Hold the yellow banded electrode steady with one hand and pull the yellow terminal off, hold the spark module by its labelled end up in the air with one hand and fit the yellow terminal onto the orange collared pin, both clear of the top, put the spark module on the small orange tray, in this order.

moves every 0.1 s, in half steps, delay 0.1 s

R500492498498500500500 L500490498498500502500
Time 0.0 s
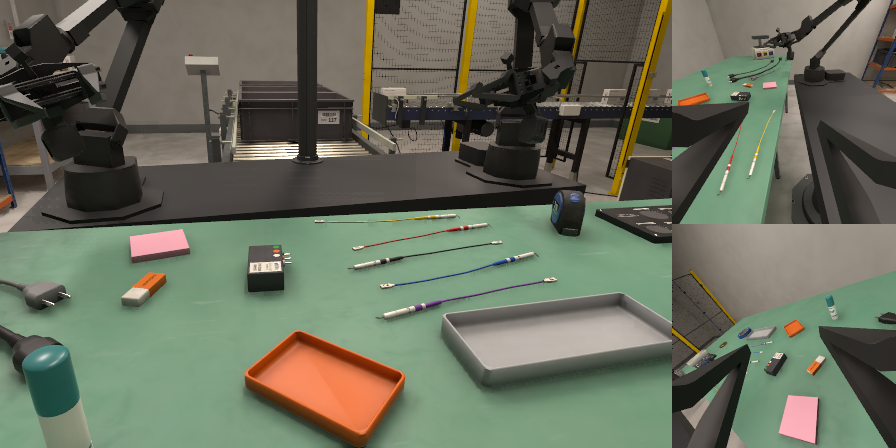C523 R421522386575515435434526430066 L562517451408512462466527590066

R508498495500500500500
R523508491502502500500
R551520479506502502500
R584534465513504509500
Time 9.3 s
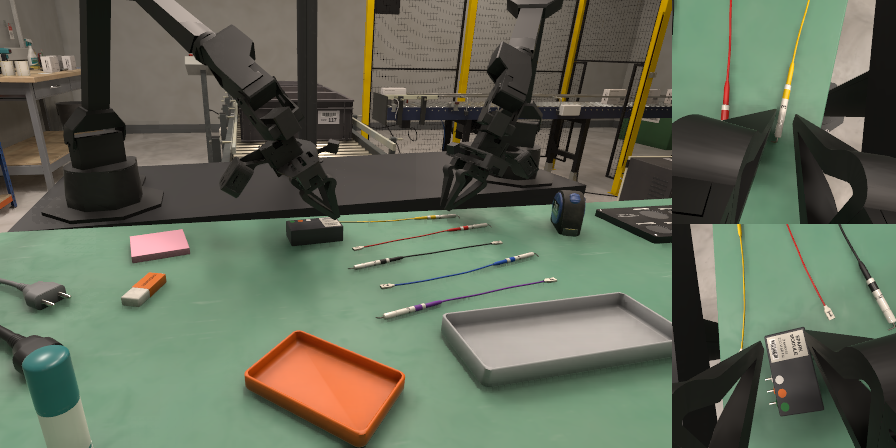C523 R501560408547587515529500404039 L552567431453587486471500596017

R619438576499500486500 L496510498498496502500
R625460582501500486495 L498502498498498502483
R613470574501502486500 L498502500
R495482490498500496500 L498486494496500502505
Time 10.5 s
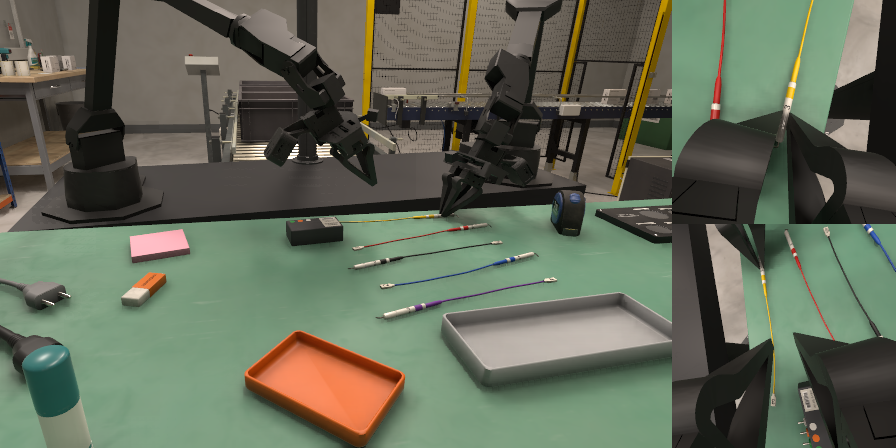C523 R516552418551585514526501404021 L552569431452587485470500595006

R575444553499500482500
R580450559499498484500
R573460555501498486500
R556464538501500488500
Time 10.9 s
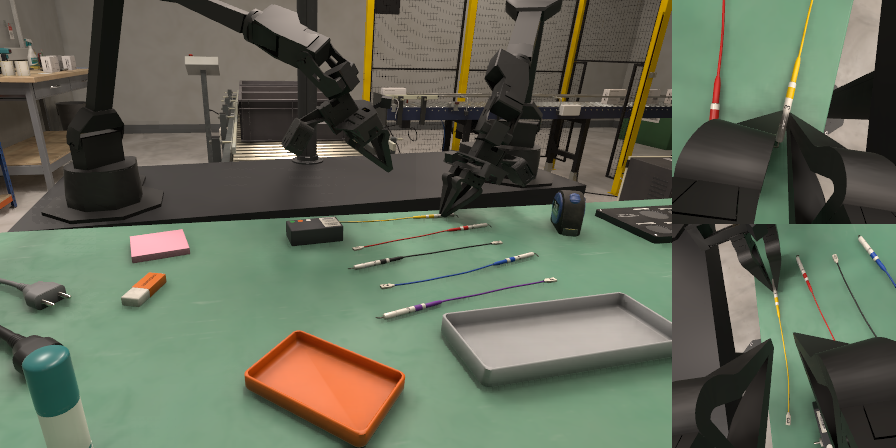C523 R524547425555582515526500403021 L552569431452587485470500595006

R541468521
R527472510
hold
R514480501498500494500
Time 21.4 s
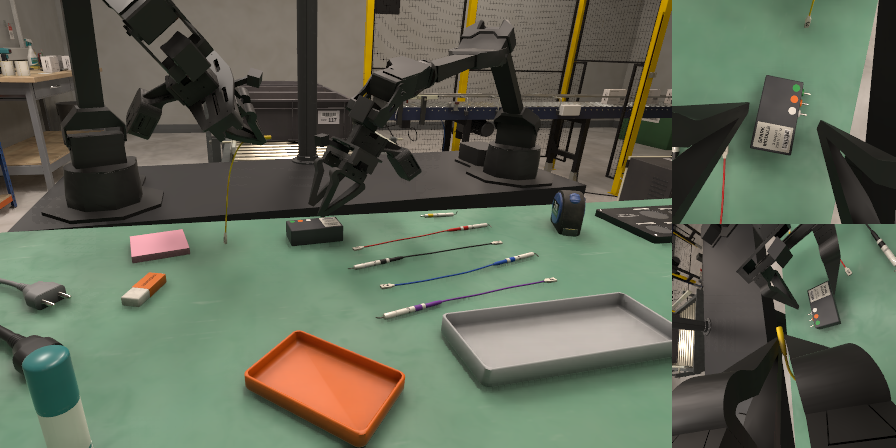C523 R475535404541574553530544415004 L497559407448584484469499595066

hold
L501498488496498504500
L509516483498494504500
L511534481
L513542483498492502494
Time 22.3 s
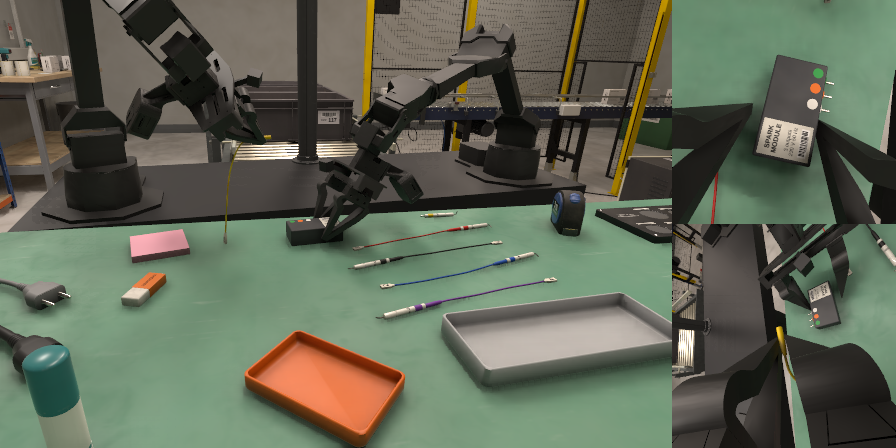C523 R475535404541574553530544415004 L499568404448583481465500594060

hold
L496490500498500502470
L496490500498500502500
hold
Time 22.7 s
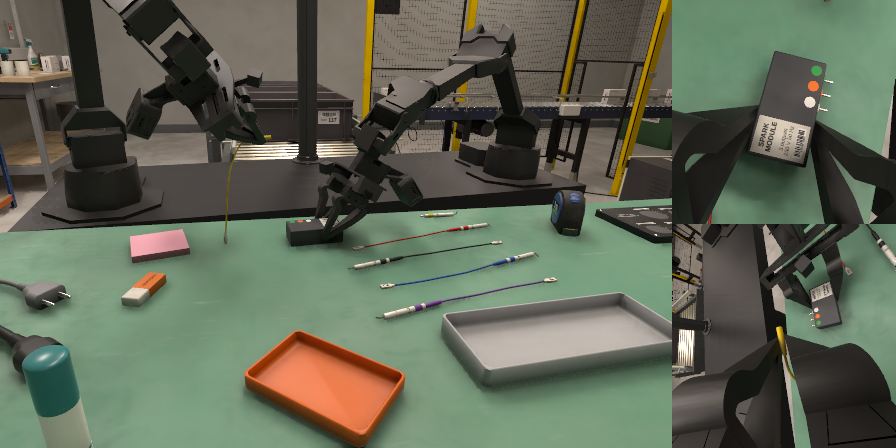C523 R475535404541574553530544415004 L499569404447583481465500594045

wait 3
L496454498494500506500
L494422496489498511500
L492398495486492529500
L492374493481482549500
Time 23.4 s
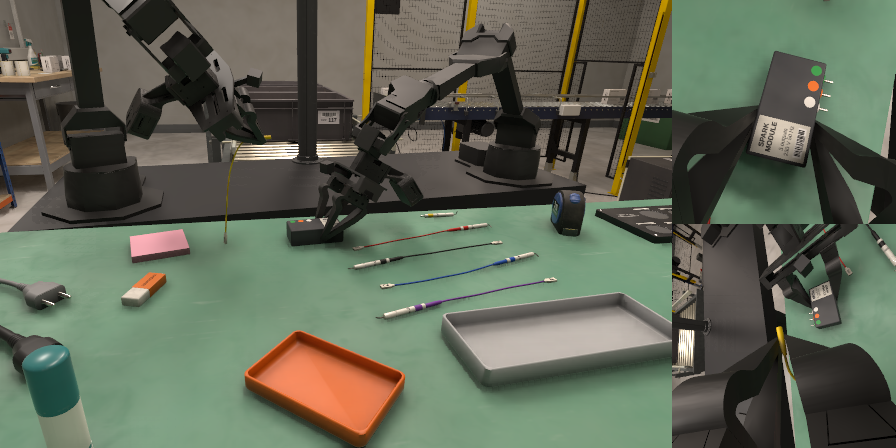C523 R475535404541574553530544415004 L499569405447583481465499594044

L494364494476468559500
L502368496474456558500
R500478502 L510380501475446548500
L511390509475446538500
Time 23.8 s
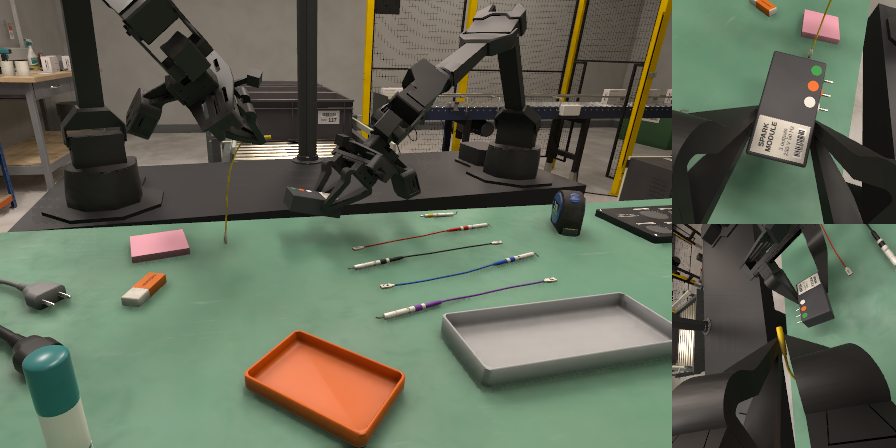C523 R475535404541574553530544415004 L499557405432564464451497587044

R506482502 L511398515478448531500
R514484501498498496500 L513404519478452525500
R522482505 L519408519478454523500
R533480510 L523408520476452523500
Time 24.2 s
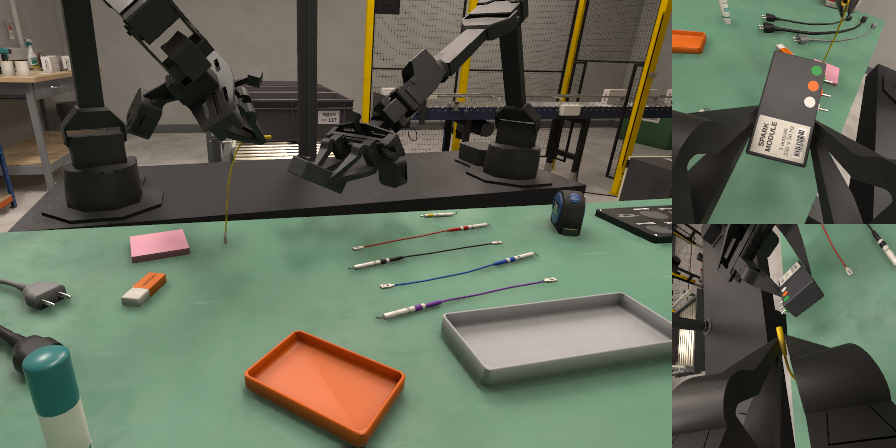C523 R475535404541574553530543415004 L501548407438551440429497571044

R541476515498500498500 L524402526474448522500
R551474519498500500500 L526394534472440522500
R555472522 L529392540477430519500
R557472524498500500500 L533396544485424513500
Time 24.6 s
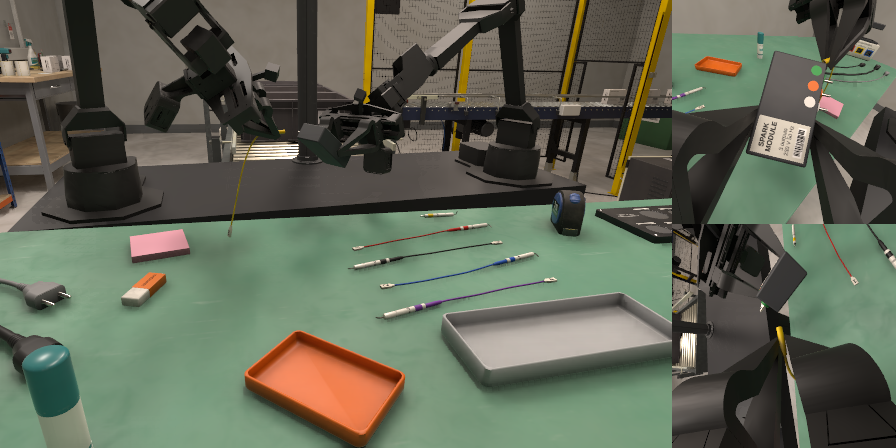C523 R481533407540574553530544415004 L505541411455538419412497547044

R557472522 L537418547502422506500
R557470522498502500500 L537436545518422503500
R557472522 L537452545534426504500
R557470524498502500500 L533466544548432503500
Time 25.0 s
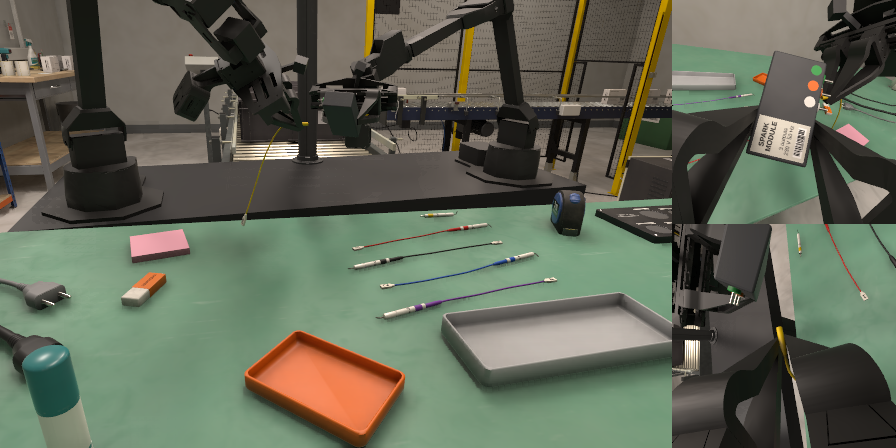C523 R489531411539575553529545416004 L510532418492539408400498508044

R557470524 L529468544558442506500
R555470524498502498500 L527466542563452510500
R553470521500502498500 L520466537559464512500
R549470519 L516468527553476513500
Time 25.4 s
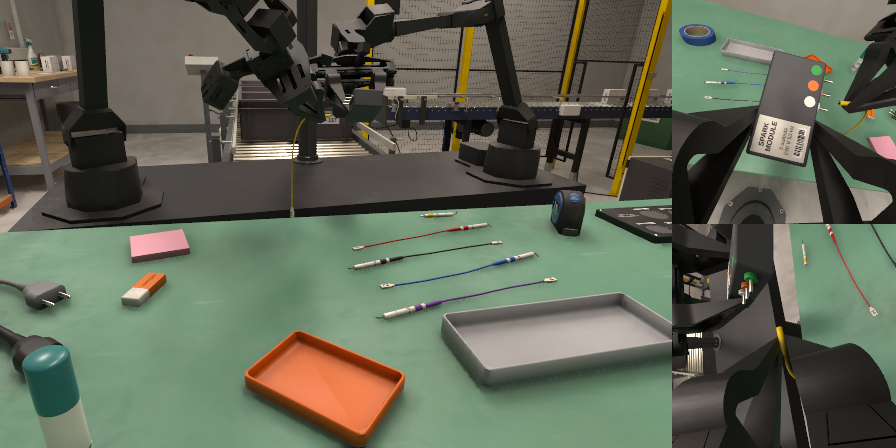C523 R497528415538576553527546415004 L515529426518566427403501477044

R543472517500502498500 L511472519539486511500
R535474516 L507474512525492510500
R527478514 L502478506514496507500
R519482509
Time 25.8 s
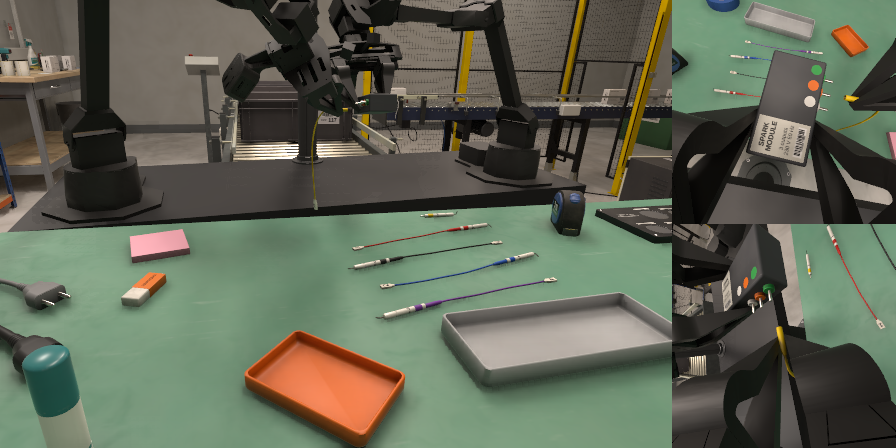C523 R503526418538575553525547415004 L517528429521581446405504469044

hold
R508484501 L500482496
hold
hold
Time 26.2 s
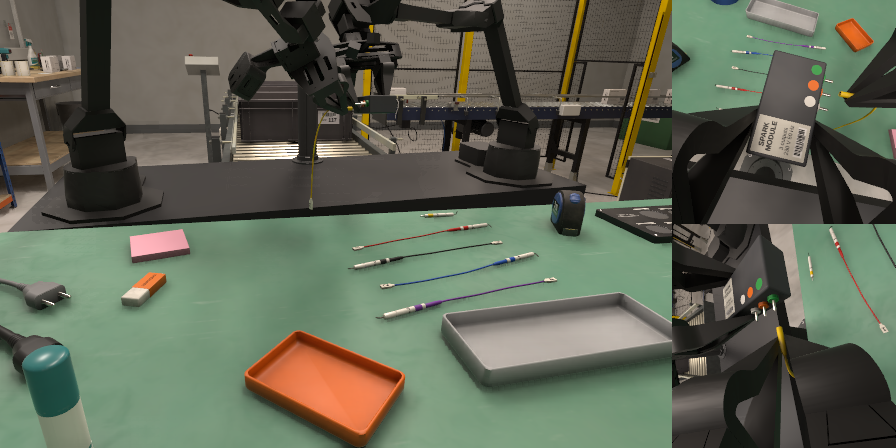C523 R504526419538575553526547416004 L517528430521583448405504469044

hold
hold
hold
hold
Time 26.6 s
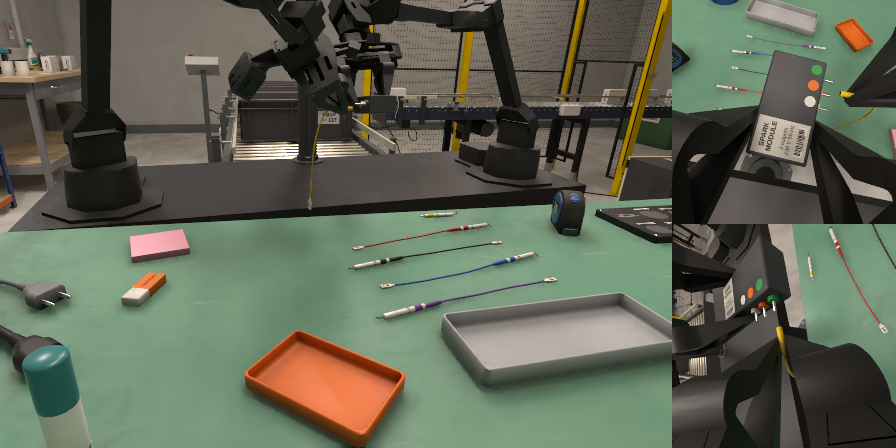C523 R504526419538575553526547415004 L517528430521583448405504469044

R503472510498508494500
R503460518497512492500
R502456524497514492500
R500454524495510490500
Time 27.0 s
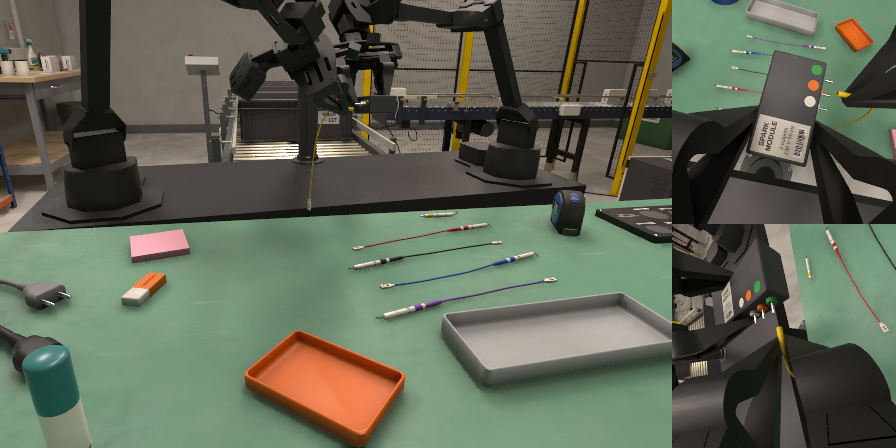C523 R504525420541575551521547414004 L517528430521583448405504469044

R499462518497506492500
hold
hold
hold
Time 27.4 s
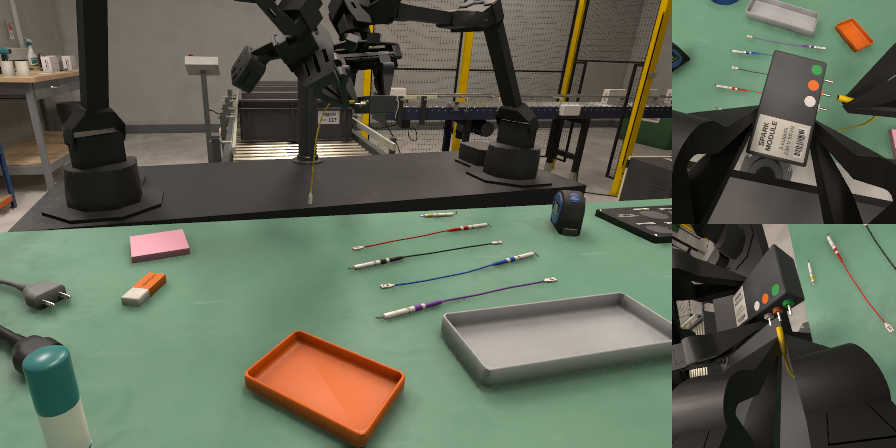C523 R505524421543575550520546414004 L517528430521583448405504469044

hold
hold
hold
hold
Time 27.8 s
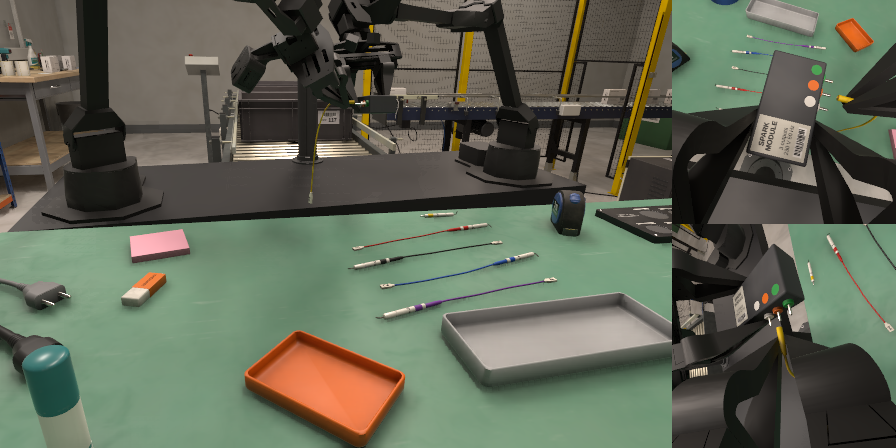C523 R505524421543575550520546414004 L517528430521583448405504469044

hold
hold
hold
hold
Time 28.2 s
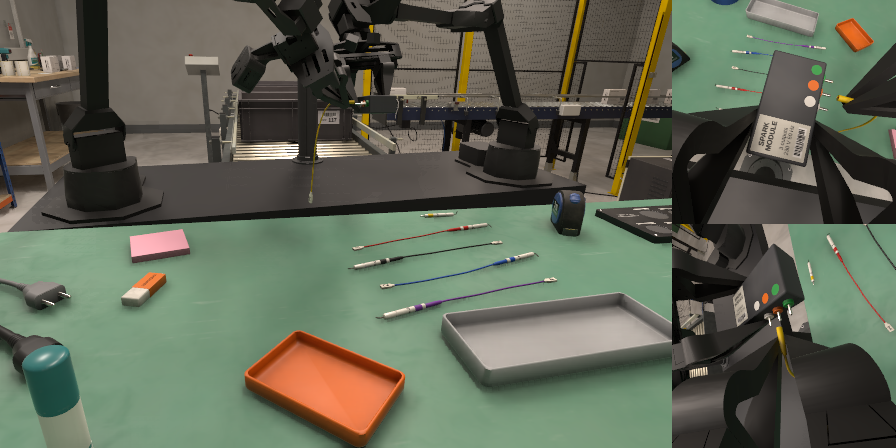C523 R505524421543575550520546414004 L517528430521583448405504469044

hold
R502480504
R506488502
R508490505
R506492504
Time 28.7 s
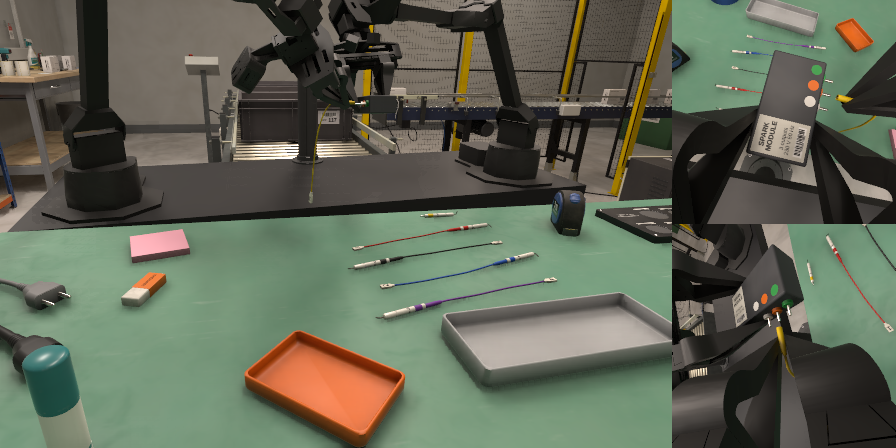C523 R505524421543575549520546413004 L517528430521583448405504469044

hold
hold
R502490504
hold
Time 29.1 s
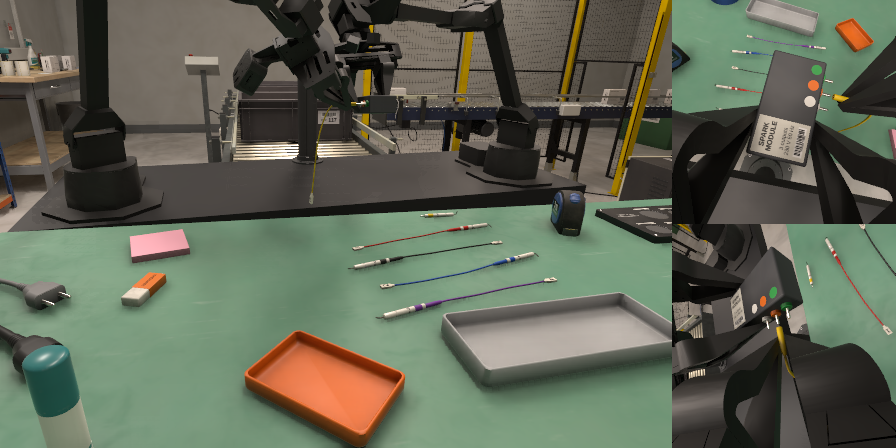C523 R505524421544575549520545413004 L517528430521583448405504469044

hold
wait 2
R506488504
R512486505
hold
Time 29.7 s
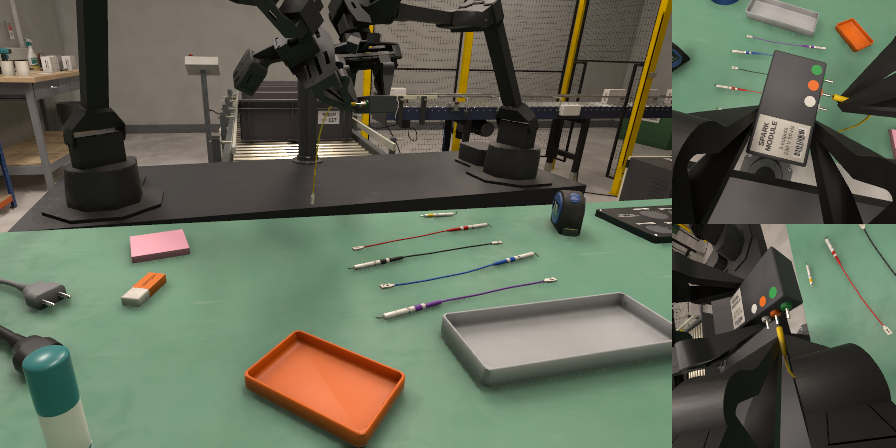C523 R505525421544575549520545413004 L517528430521583448405504469044

R514484505
hold
hold
hold
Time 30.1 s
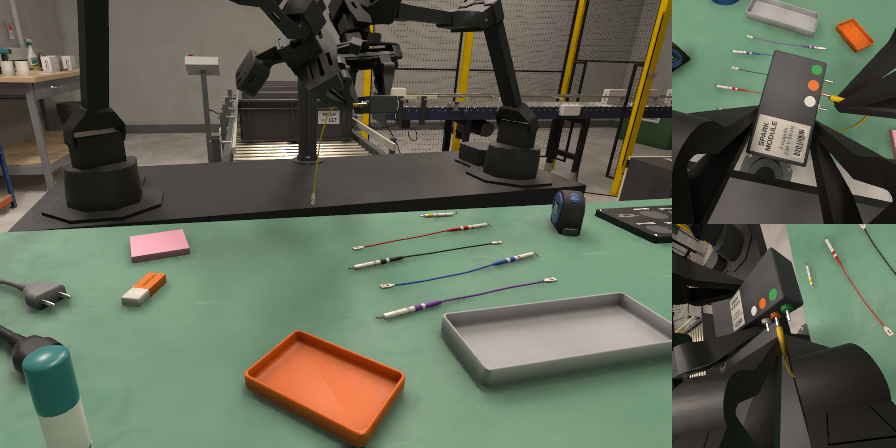C523 R506525421544575549519546413004 L517528429521583448405504469044

hold
hold
hold
hold
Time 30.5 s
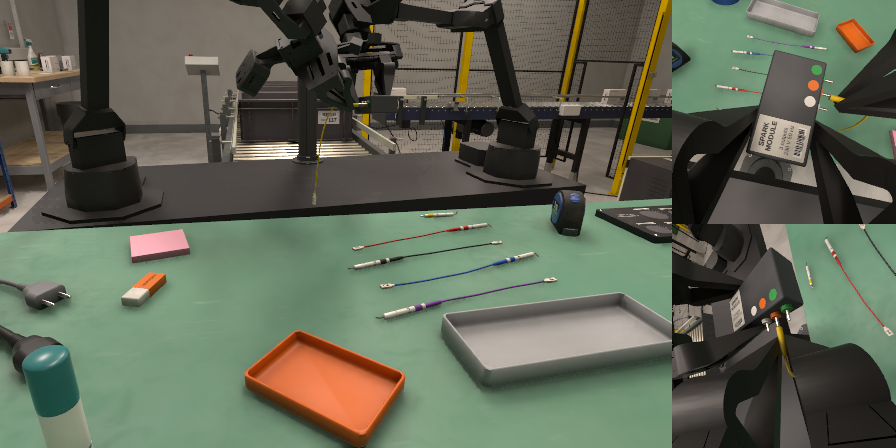C523 R506525421544575549519546413004 L517528429521583448405504468044

R504480502
R502478500
R502476498
R502476498
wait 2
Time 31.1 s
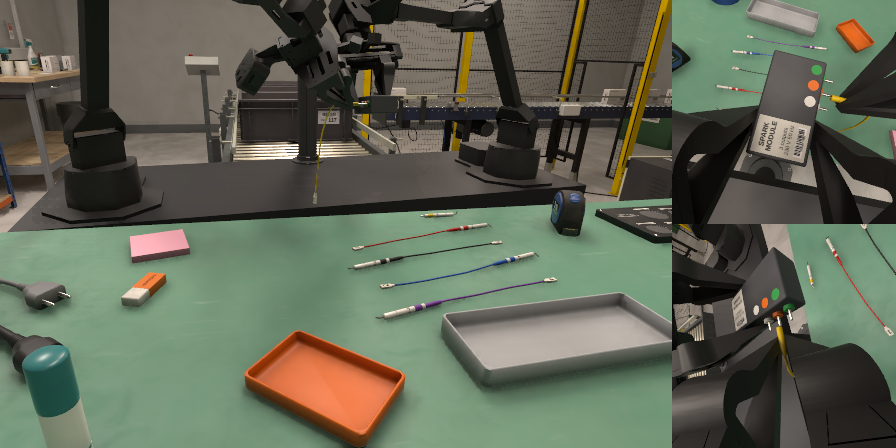C523 R506524422543575550520546413004 L517528429521583448405504468044

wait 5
R504482494
R505486492
hold
hold
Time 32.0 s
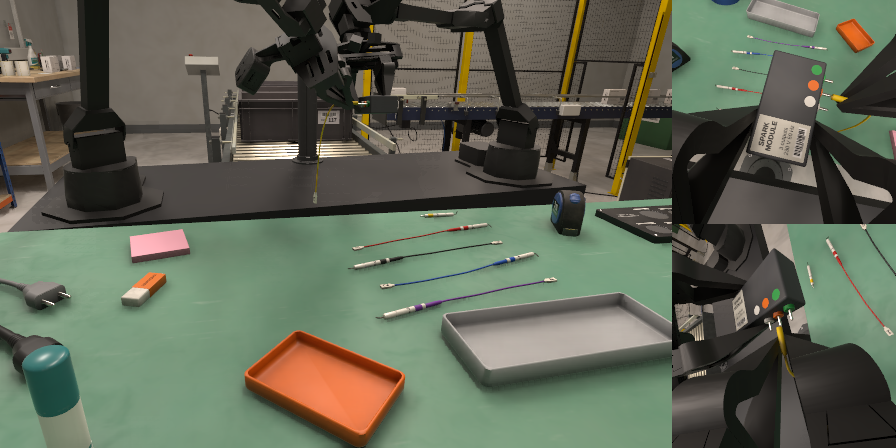C523 R506524421543575550520546413004 L517528429521583448405504468044

hold
R506484498
hold
hold
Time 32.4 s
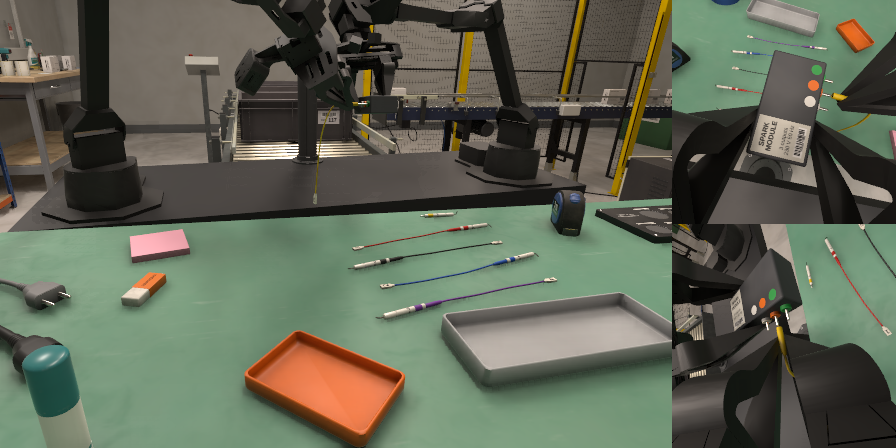C523 R506525421543575550520546413004 L517528429521583448405504468044

hold
R510484501
R512484503
R514484505
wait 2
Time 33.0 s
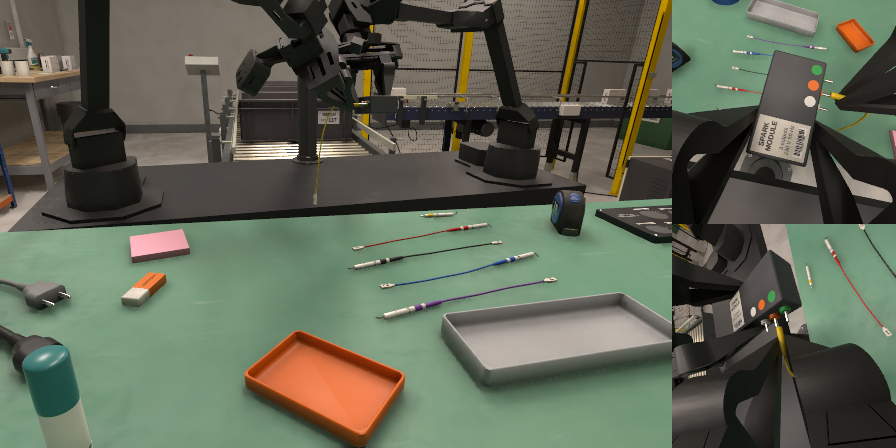C523 R507525421543575550520546413004 L517528429521583448405504468044

R512484507
hold
hold
L496480500
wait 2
R507476509
R503472510
R501468510
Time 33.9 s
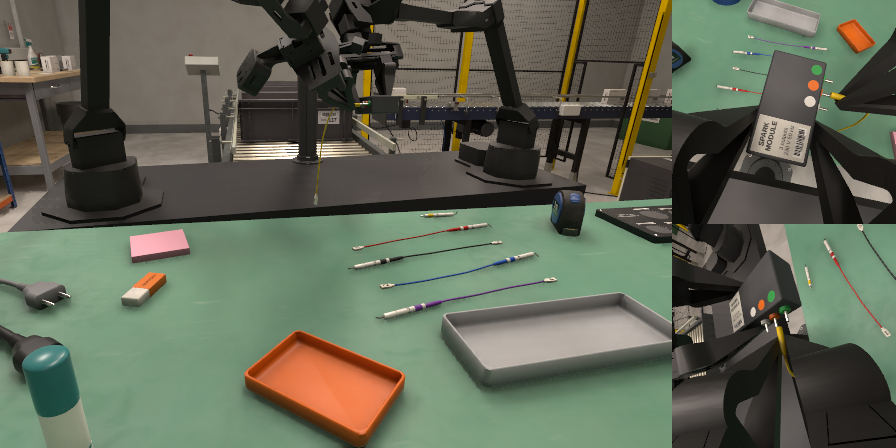C523 R507525421543575549519546413004 L518528429521583448405504468044

R501466510
hold
hold
hold
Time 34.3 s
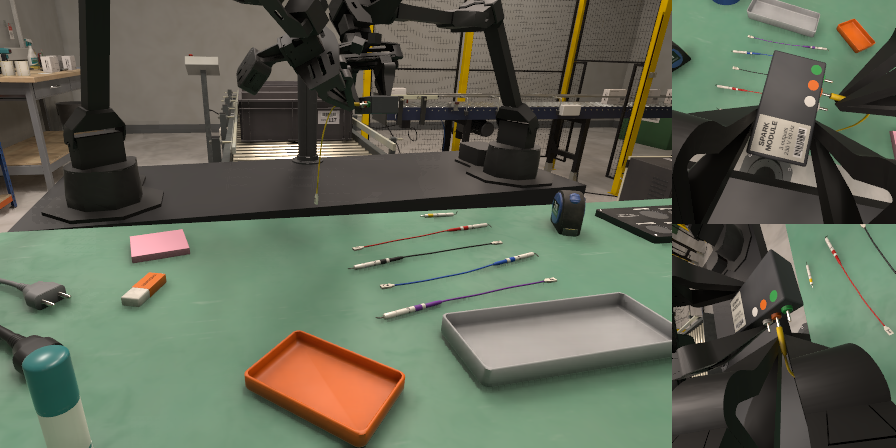C523 R507524421543576550519546413004 L517528429521583448405504468044

hold
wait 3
R511474511 L490480505496504506500
R517480517500498494500 L481480511496506506500
R524480528501496492500 L471478518496510506500
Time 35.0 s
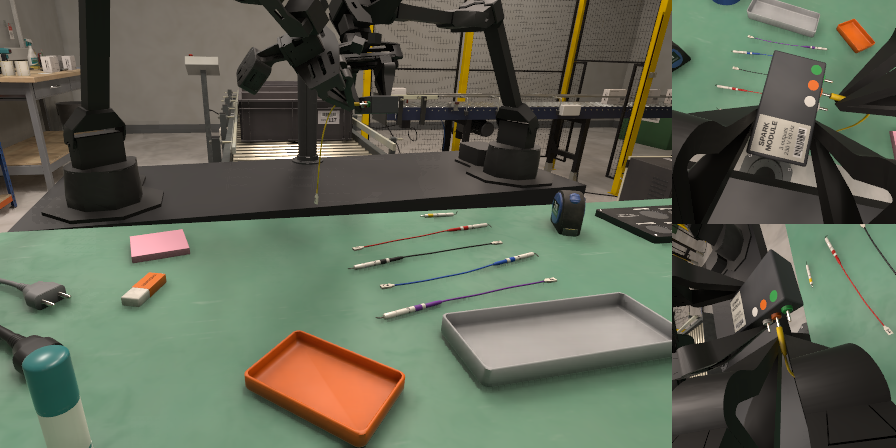C523 R507524421543576550519546413004 L517528429521583448405504468044

R532478538503492490500 L462478526496514506500
R535478546503490490500 L452478533496518506500
R536474556503486488500 L443476540496522506500
R538472565503484486500 L437476546496526506500
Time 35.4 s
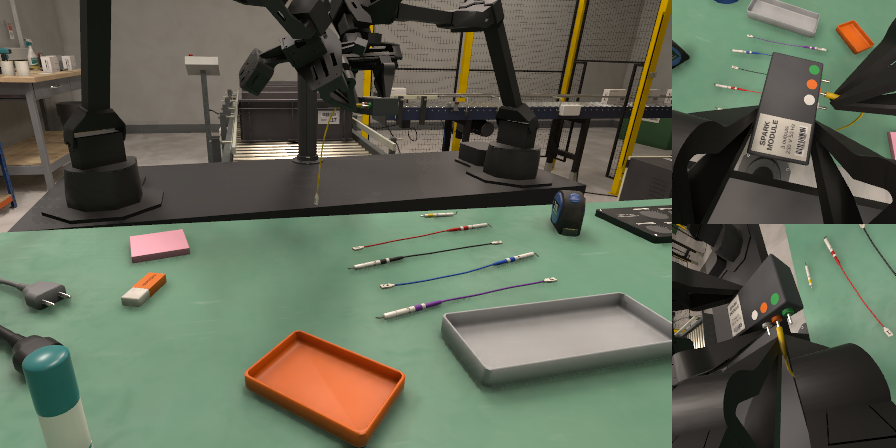C523 R508525421542576550519547413004 L517528429521583448406503467044

R539470571505484486500 L431476550496528506500
L429476549
R535468572505486486500 L429476549498530506500
hold
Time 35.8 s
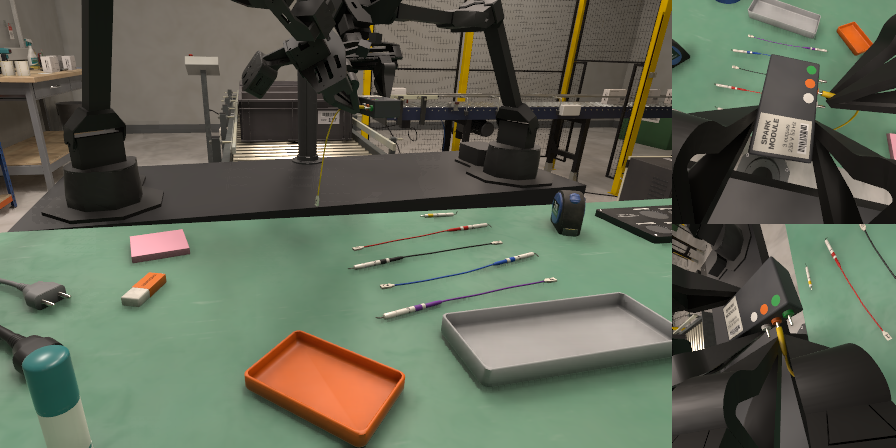C523 R509526420542575550520546414004 L517528429521583448406503466044

hold
hold
hold
hold
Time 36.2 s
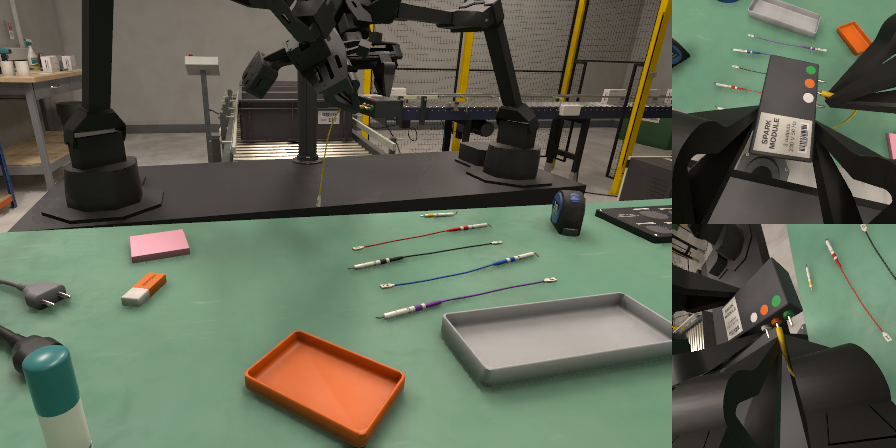C523 R509525421542575550521546414004 L517527429521583448406502466044

hold
hold
hold
hold
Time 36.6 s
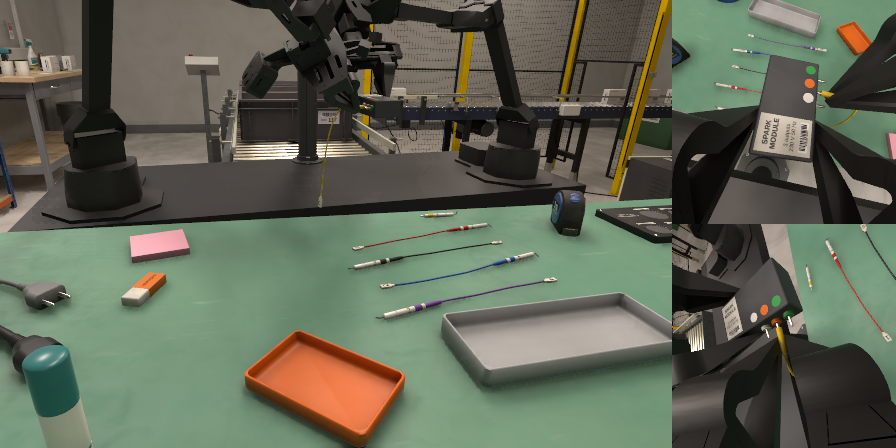C523 R509525421542575550521546414004 L517527429521583448406502466044

R530468566505482488500 L443484538496526504500
R526468560505476488500 L452488529498522502500
R530468564505472486500 L448488533498524502500
R532466570505472486500 L441488538498526502500
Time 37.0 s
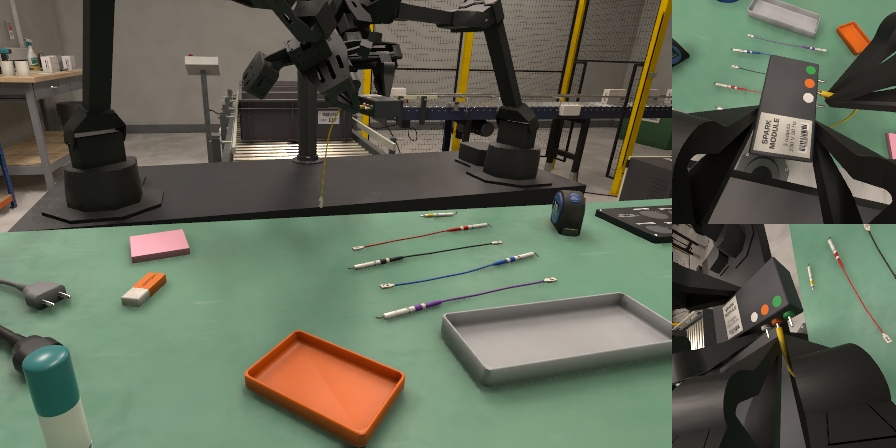C523 R509525420540575552524546415004 L517527429521583448406502466044

R535466574 L435488544498528502500
R535464580507480486500 L431486548498530504500
L433488546498530504500
R533464576
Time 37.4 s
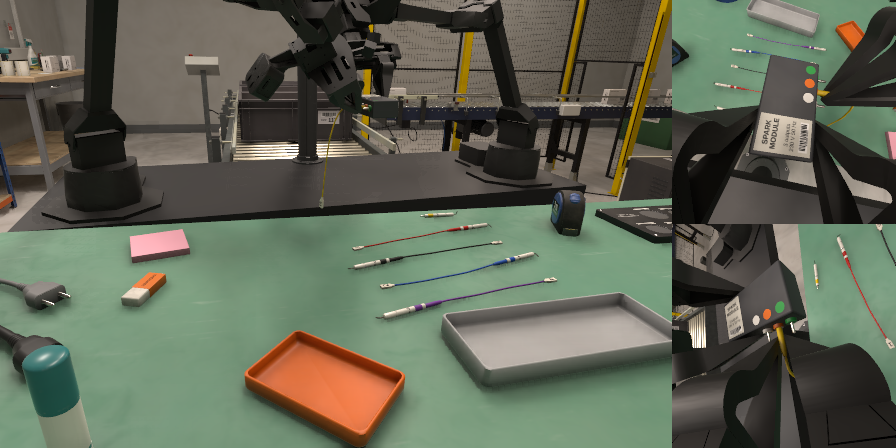C523 R509526421538575555529547416004 L517528430520583448406502467044

hold
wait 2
R520458555503490486500 L462480530498520502500
R506454536501494486500 L489476513498512500500
R495454514499498488500 L510476503498504498500
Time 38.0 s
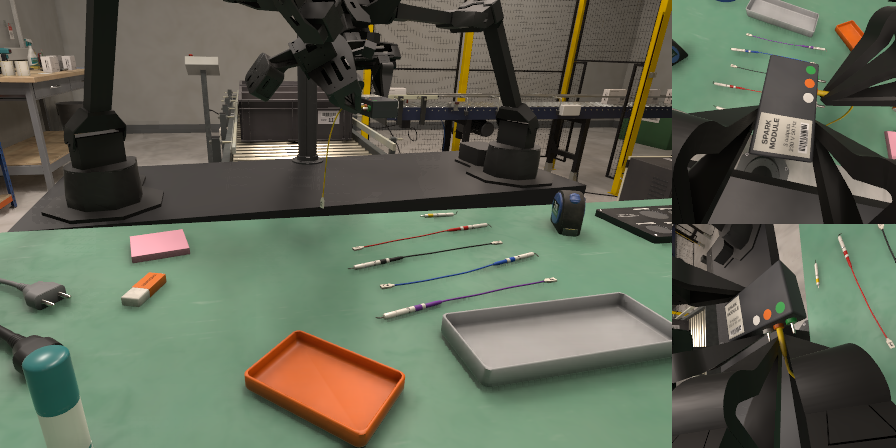C523 R509526421537575555529547417004 L516528430520583448406502467044

R486458495497502490500 L524476494498498498500
R485456489 L529474490
hold
R489458483495504492500 L527472490498494502500
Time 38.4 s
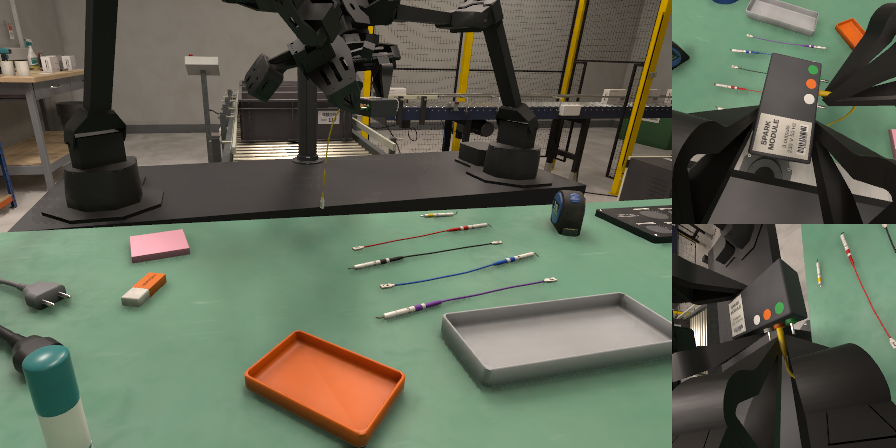C523 R508526422537574556530547417004 L517528430521583448405504468044

hold
hold
hold
R495454488495502490500 L519464491496494506500
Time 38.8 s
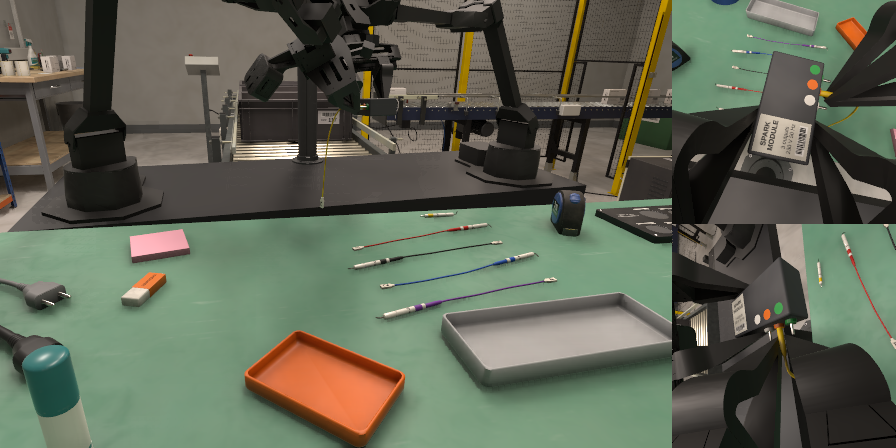C523 R508526422537574556530548417004 L517528430521583448405505469044

R499450492495502490510 L510458495495496508500
R500448494495502488509 L508456495
L508456495495498508500
hold
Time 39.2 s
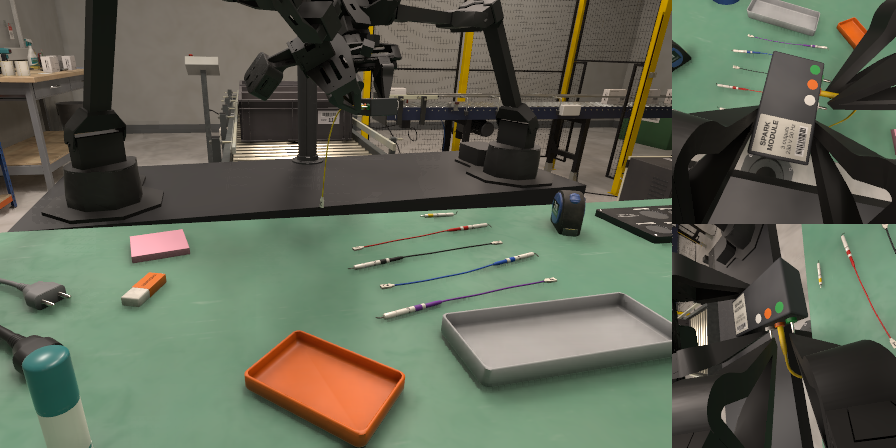C523 R508525422538574556530547417013 L517528430522583448405505468044

hold
hold
hold
R489446489495504488500
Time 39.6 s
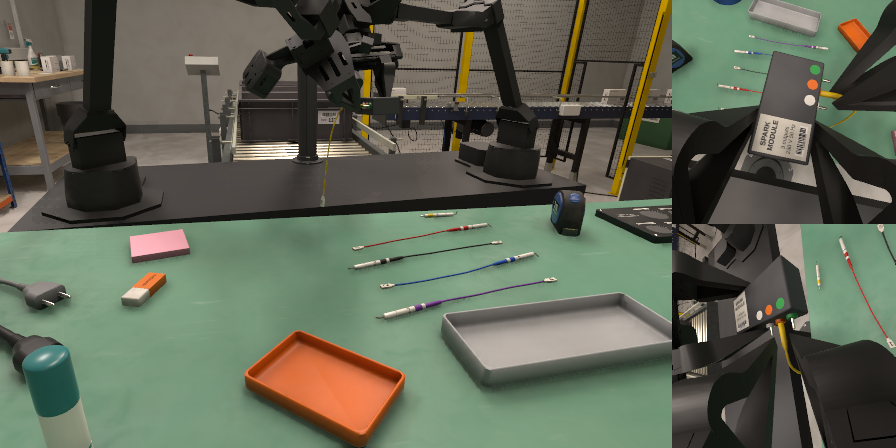C523 R508524421538574555530547417013 L517528430522583449405505468044

R477436476495510484500
R464428468500522472500 L502460496
R456436463509536458506
R454450469515546449500
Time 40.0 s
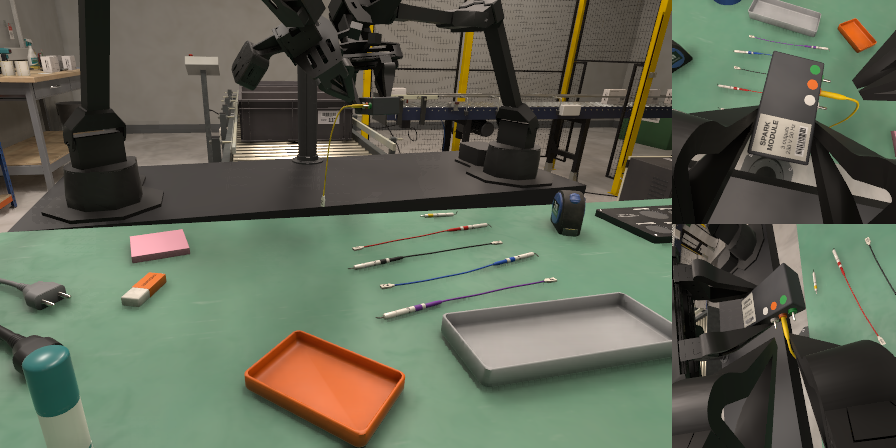C523 R505520418546571553528545415013 L517528430522583449405505468044

R455464477517554447505
R455480483515562449500
R455490489513566453506
R452500491507570458500
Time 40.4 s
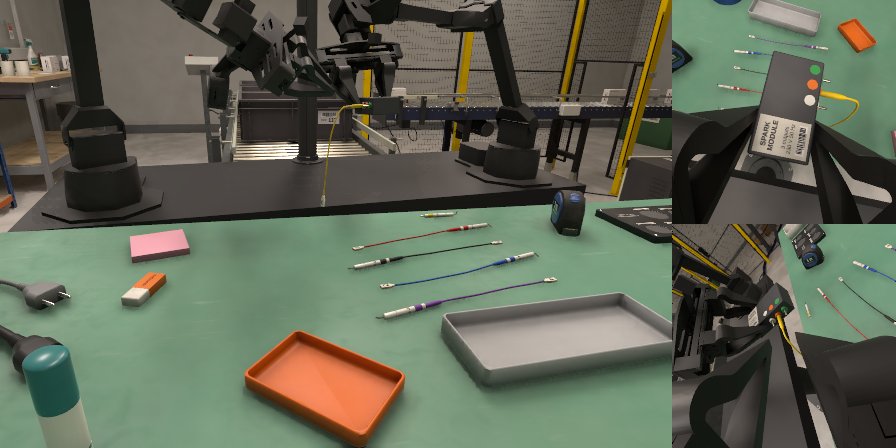C523 R498517414576551540515547413030 L517528430522583449405505468044

R448508491500574466507
R443518490495578478500 L497460490496500506500
R437526490493578490507 L489456483500498504500
R432532492494574502500 L484454465502498502500
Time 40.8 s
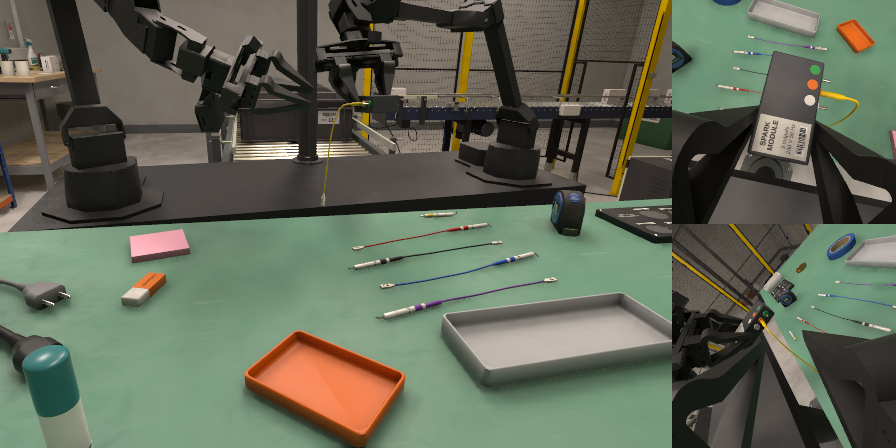C523 R490521412593536506488545412044 L517526429521583448405504468044

R433536490497566512505 L483468451506496502500
R436534492501556518500 L476514444506498504500
R442530492501546518504 L470568444506498506500
R450522495501540518500 L461612449505500508500
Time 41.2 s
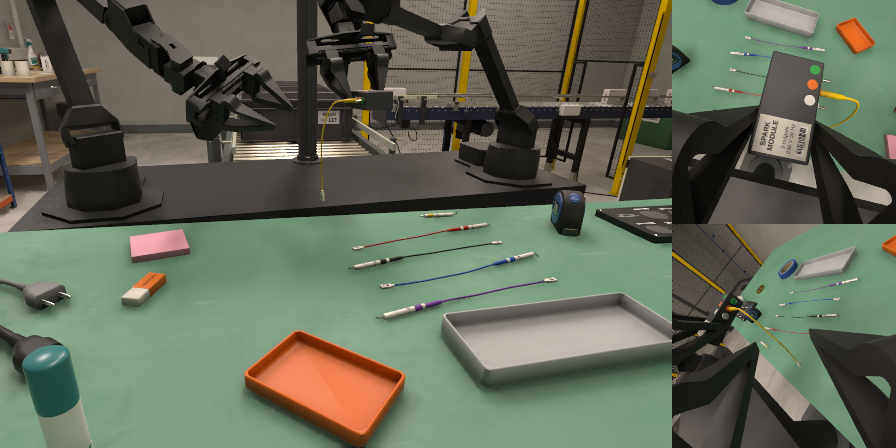C523 R480528411586543473455541421053 L513526423522585452405506468044

R454518495499536516505 L455626459505502508500
R456514495499538518500 L464610470501502512500
R454514493499540522506 L477592480499502514500
R450522495502542532500 L491596489501502512500
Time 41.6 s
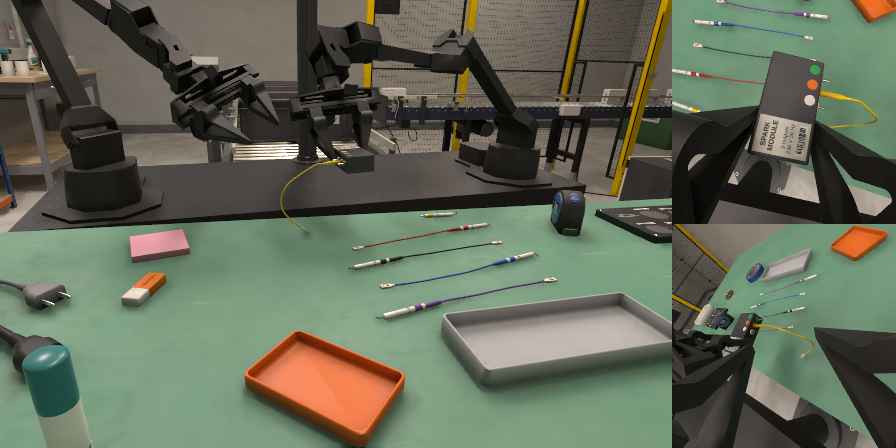C523 R472534410571554454432533434064 L507550417518588456405504469044

R446530496507542541500 L498608494506502506500
R448530497513542545500 L500590494
R452530499521540547500 L502572494
R458524501525536544500 L500546494
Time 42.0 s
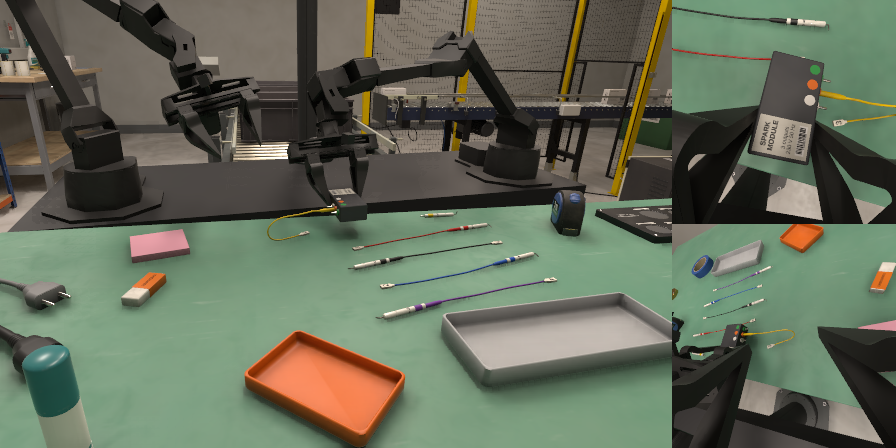C523 R464540409547569444415518450064 L507566417516589458405503470044

R466516502526530536500 L500522494498500502500
R478508503522524526500 L500506494
R488502499517518517500 L501496492496500502520
R496496498
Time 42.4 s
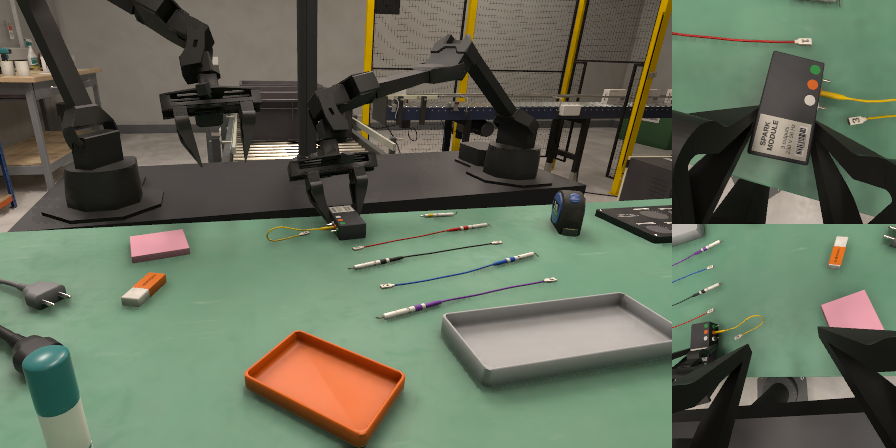C523 R457544410520584450406503467064 L507572417516590458405503470049

hold
hold
hold
hold
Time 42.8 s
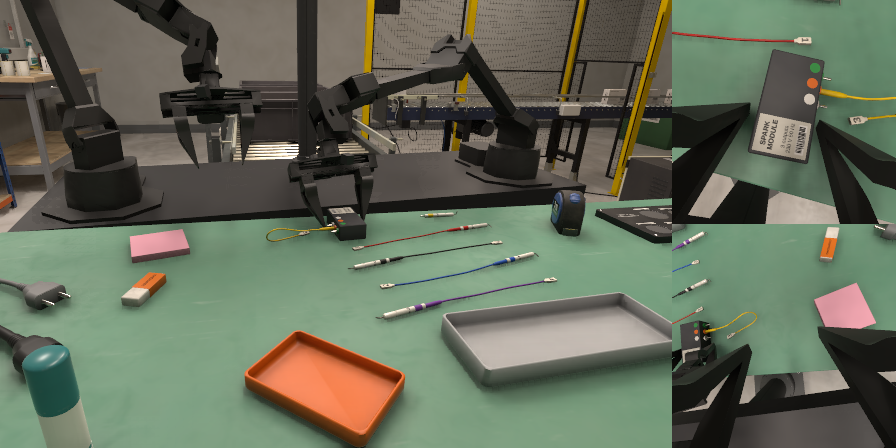C523 R457545410518586451405502469064 L507572417516589458405503470064

R508490497
hold
L498464494
L493418491494500506500
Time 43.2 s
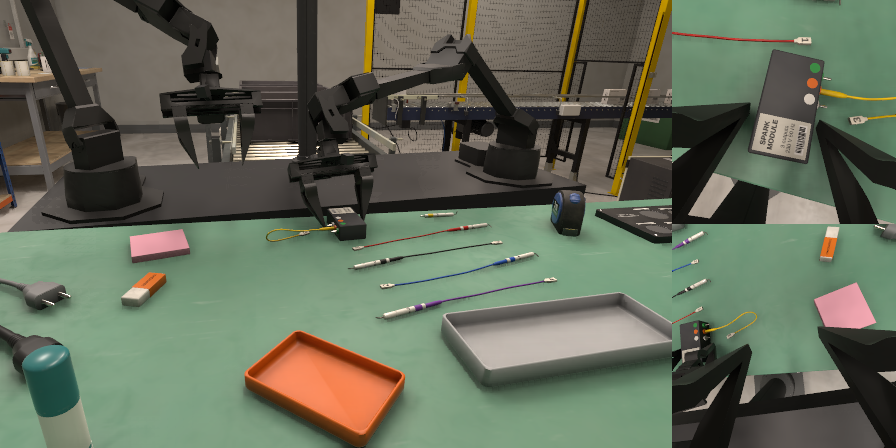C523 R457545410517586451405502469064 L507572417516589458405503470064

L504376496493500508500
L524346508493502510500
R516490499 L557336522
R534492502498498494500 L598358538491502507500
